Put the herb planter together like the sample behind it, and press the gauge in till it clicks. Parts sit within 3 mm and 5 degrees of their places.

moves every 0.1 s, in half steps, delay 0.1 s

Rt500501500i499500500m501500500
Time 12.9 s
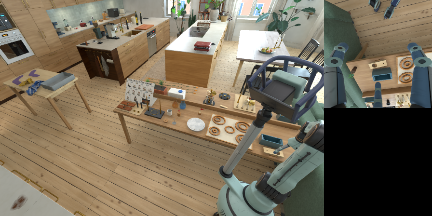C541 R708735387500600500458500591142t500418647i571541647m429541647e656625336

R501504503500506500500t500512500i490494500m510494500
R506508506500516500500
R509516512500530500500t500510499i491495499m509495499
R512522516500546500500t500507499i491495499m509495499
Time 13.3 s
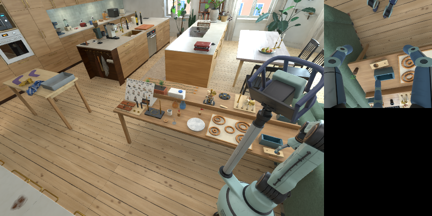C541 R710737388500600500469500595123t500430647i560535647m440535647e658625338

R516530521500560500500t500506500i490495500m510495500
R520536525501572498500t500505500i490494500m510494500
R521538528501576498500t500506500i495497500m505497500
R519538527502578501500t500507500i497498500m503498500
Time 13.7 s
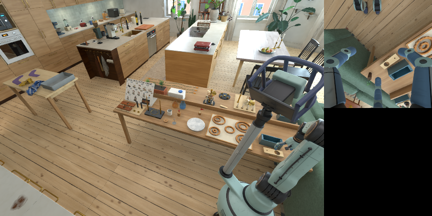C541 R713744393500600500520500598102t500438646i550529647m450529647e665628345

R519540527502580501500t500499500i498499500m502499500
R522540526501580498500t500510500i481489498m519489498
R522540526500580500500t500503500i499499500m501499500
R521538528500580500500t500511500i491495500m509495500
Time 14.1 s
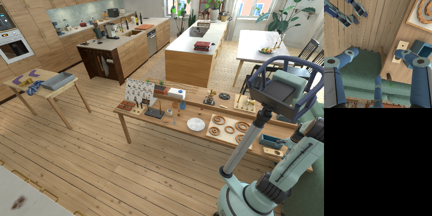C541 R717752398500600500567500574083t500444647i540523646m460523646e671631351

R521540528500582500500t500499500i509505501m491505501
R521540528501578498500
R522540529503580499500i507504500m493504500
R521540528503580499500
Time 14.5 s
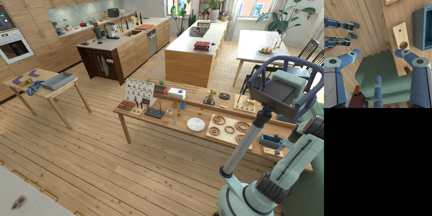C541 R722760405500600499597500522092t500446647i546527647m454527647e678637359

R522540526500580500500
R521538528500580500500
R519538527501580498500
R519540527501580498500
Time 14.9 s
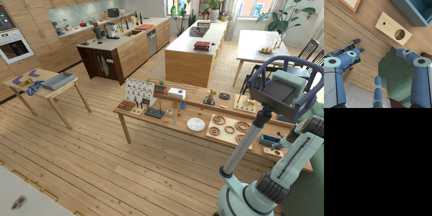C541 R727769411500600500593500462094t500445647i548528647m452528647e684644366

R521540528500580500500
R522540529500580500500
R521540528501580498500
R521540528501580498500
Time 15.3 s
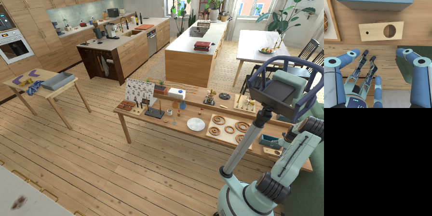C541 R731778417500600499554500416094t500445647i548528647m452528647e690652372

R522538526503580499500
R522538526503578499500
R518536524500570500500
R516530521500562500500
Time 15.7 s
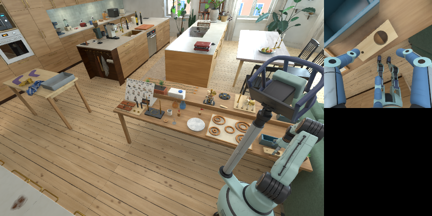C541 R736786423500600500498500400094t500445647i548528647m452528647e695660378

R512522516501546498500
R507516511501532498500
R505508507500518500500
hold
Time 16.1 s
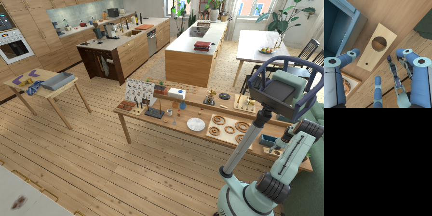C541 R738791427500600500467500406094t500445647i548528647m452528647e697667381

hold
hold
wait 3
R501514498
R501528498
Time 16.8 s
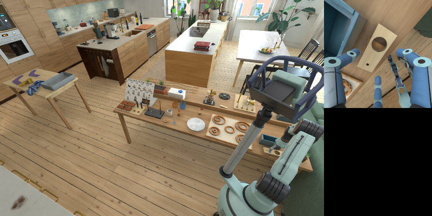C541 R738791427500600500466500406094t500445647i548528647m452528647e698667381

R500538500
R498542499t500506500i496498500m504498500
R500536500
R500524500i496498500m504498500
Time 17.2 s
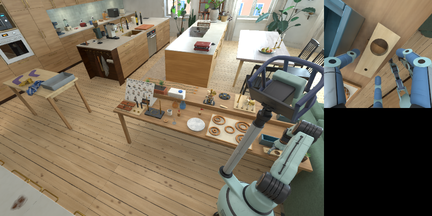C541 R738798427500600500466500406093t500446647i547527647m453527647e699671383

R500512500t500505500i496498500m504498500
Ri496497500m504497500
Rt500505500i496497500m504497500
Rt500499500i496497500m504497500
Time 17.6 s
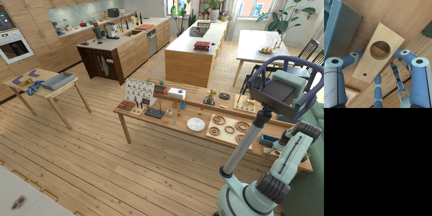C541 R738802427500600500466500406079t500452647i541524647m459524647e700674384

Rt500499500i496497500m499500500
Ri496497500
Rt500502500i499499500m502499500
Rt500506499i495497499m507496499
Rt500510499i491494498m512493498
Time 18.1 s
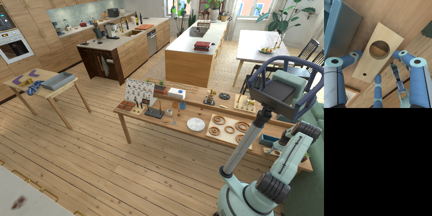C541 R738802427500600500466500406078t500451647i539523647m459524647e700674384

Rt500511499i490493498m511493498
Rt500513498i491492498m509492498
Rt500513498i494492498m505492499
R500496500t500512498i495491498
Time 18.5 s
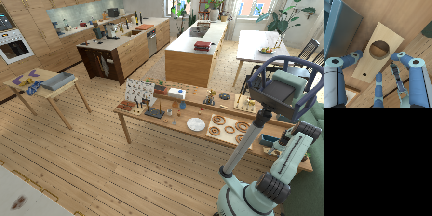C541 R738802427500600500466500406068t500453647i533522646m467522646e700674384

R500484500m503491499
R500468500i496490499
R498444499
R500424500500498500500i498490499m503491499
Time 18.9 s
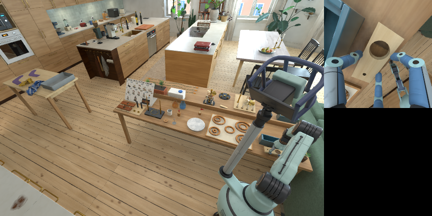C541 R738797427500600500466500406068t500452647i533521646m467521646e699671383

R501424505500488500500
R502436508500474500500
R504458516500454500500m501491499
R508478523500438500500
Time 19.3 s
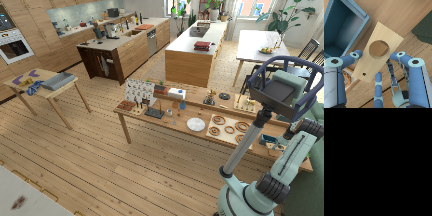C541 R738781428500600500486500401068t500452647i533520646m467521646e695662379

R509492528500428500500
R508498530500420500500
R508502530500418500500
R510500531500418500500
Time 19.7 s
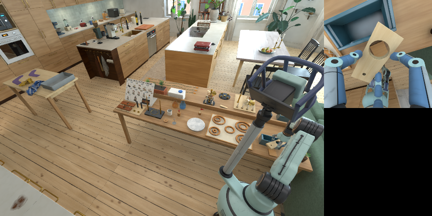C541 R740780435500600500543500410068t500452646i533520646m467520646e695665382

R509500528500420500500
R509500528500418500500
R509500528500418500500
R508500530501420498500
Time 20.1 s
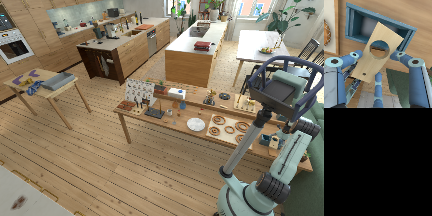C541 R742780441500600500588500452068t500452646i533520646m467520646e696670385

R508500530501420498500
R509500528500420500500
R509500528500418500500
R509500528500418500500
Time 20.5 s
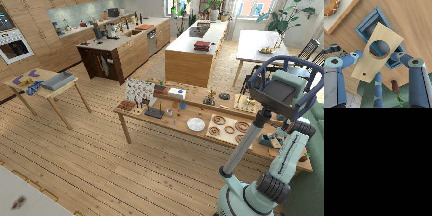C541 R744780447500600500600500503068t500452646i533520646m467520646e696674388

R509498528500418500500
R509500528500420500500
R508500530501420498500
R509500528501426498500
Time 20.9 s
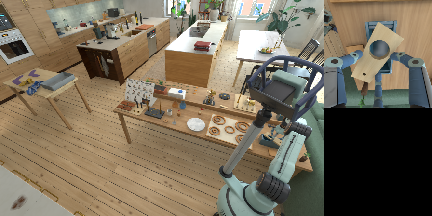C541 R746780454500600500575500566068t500452646i533520646m467520646e697681392

R508502523500436500500
R506506517500450500500
R504516509500470500500
R502522504500486500500
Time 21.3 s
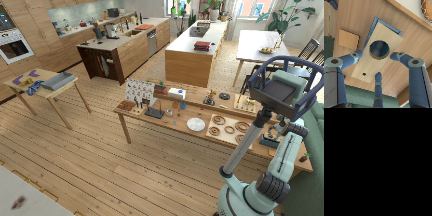C541 R747782458500600500545500590068t500452646i533520646m467520646e698687394

R500516500
hold
hold
hold
hold
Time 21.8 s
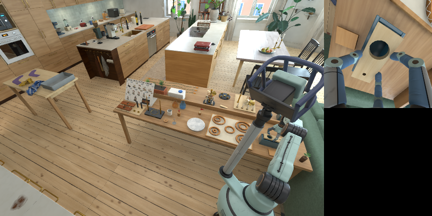C541 R747784458500600500543500590068t500452646i533520646m467520646e698688395

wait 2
R498506503500498500500
R495512504
R496514502500498500500
R499512502
R500508500
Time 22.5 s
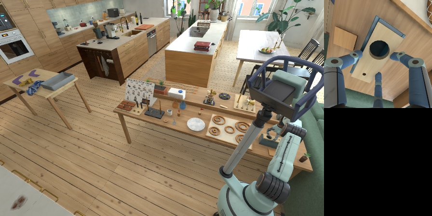C541 R747786459500600500542500591068t500452646i533520646m467520646e698690395

hold
hold
Rt500510499i497495499m501495499
R500498500t500503500i499498500m500498500
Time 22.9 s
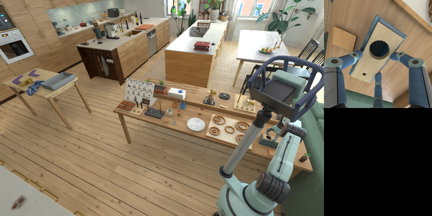C541 R747787459500600500542500591068t500452646i533520646m467521646e698690395

Rt500499500i501500500m499500500
Rt500497500i503501500m497501500
Rt500495500i505502500m495502500
Rt500487500i519509500m482509500
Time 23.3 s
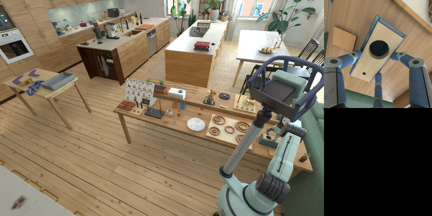C541 R747787459500600500542500591073t500449647i534522646m465522646e698690395

Rt500490500i516508500m485508500
Rt500498500i511505500m490505500
Ri503501500
hold
